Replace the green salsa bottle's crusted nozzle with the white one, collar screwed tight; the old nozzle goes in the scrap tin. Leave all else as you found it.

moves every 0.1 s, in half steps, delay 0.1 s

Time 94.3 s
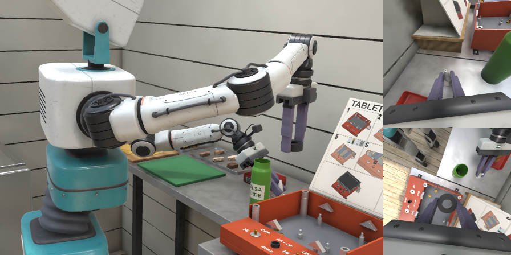C513 R569583548500600500566500575056e531536486 L577634601562567459445500417021e463607638

L493410489500502500500e520476505
L486394480500504500500e524472503
L482386475500504500500
L480384471500506500500
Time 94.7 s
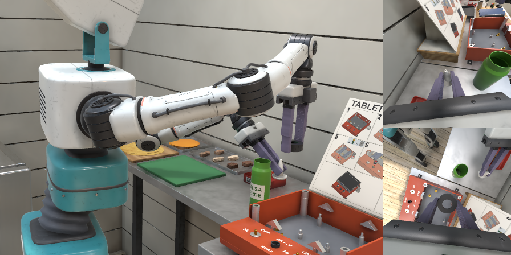C513 R569583548500600500566500575056e531536487 L575613598562567459444501417021e467602640

L472390462499506502500
L461406448499506502500
L449442429500506500500e513494482
L439480416500506500500
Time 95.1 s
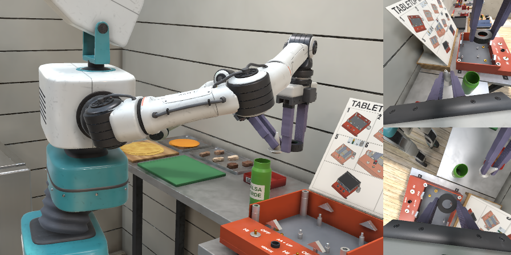C513 R569583548500600500566500575056e531536487 L568591588560567456441500420021e473593641

L444502426
L457508443499504502500
L477506469
hold
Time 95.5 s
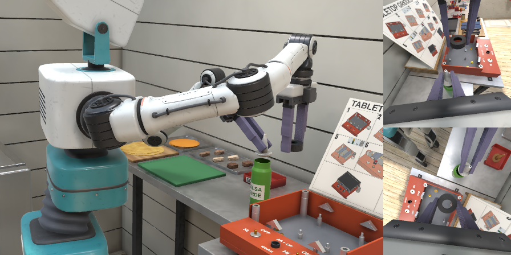C513 R569583548500600500566500575056e531536487 L557591574558567454438500421021e473597636

hold
hold
L500510500
L501520498
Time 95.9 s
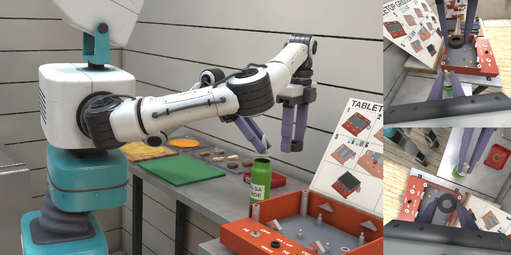C513 R569583548500600500566500575056e531536487 L557591573558567454438500422021e472597636

L503520499
L502514501
L499512502
L500510500
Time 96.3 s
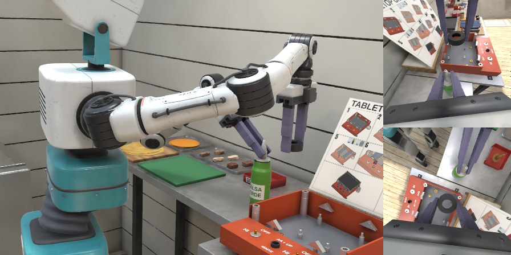C513 R569583548500600500566500575056e531536487 L557595573558567454438500422021e471599636

L500506500
hold
L500502500
hold
L500502500500500500540
L500502500500500500540
